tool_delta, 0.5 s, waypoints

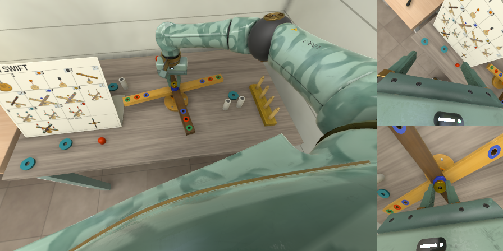R -61 504 469, 0 100 0, -100 0 2, 27. L -500 304 134, -35 86 36, 73 1 69, 110. Base. Camera 637, 0 89 47, 100 0 0

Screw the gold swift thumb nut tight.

R501500500499500622473 L500500500 B500500500
